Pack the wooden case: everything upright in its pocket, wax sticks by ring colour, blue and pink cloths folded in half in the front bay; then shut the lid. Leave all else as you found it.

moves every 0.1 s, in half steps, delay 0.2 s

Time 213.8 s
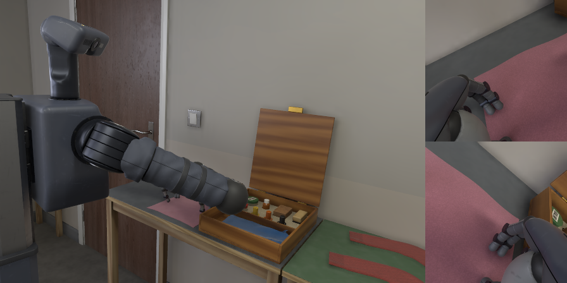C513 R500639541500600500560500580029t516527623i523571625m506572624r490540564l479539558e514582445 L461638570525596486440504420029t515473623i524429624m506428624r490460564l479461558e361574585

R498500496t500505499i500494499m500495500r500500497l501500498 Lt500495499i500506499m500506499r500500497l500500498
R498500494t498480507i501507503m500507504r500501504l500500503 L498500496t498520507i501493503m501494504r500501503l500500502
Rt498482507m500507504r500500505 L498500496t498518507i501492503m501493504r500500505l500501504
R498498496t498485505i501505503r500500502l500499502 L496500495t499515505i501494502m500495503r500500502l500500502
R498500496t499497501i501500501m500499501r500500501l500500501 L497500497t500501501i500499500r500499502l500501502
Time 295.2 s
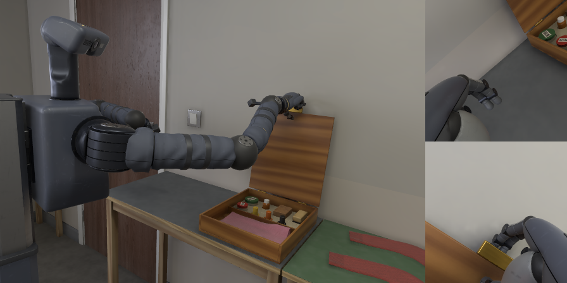C513 R582536564551561560539421547036t515522624i524573625m506572625r490540566l479539560e520554453 L456594548511599501429508430059t515491625i524416625m507416625r490460566l479461560e376549588

R494504492
R493502490
R493500490
R493500490i500498500
R494500492
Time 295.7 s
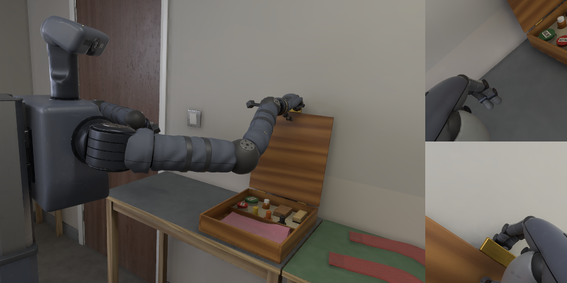C513 R581537561552561560539421547036t515522624i524573625m506572625r490540566l479539560e520556451 L456594548511599501429508430059t515491625i524416625m507416625r490460566l479461560e376549588

R496500495
Re502494495
hold
Ri499498500
R499500498
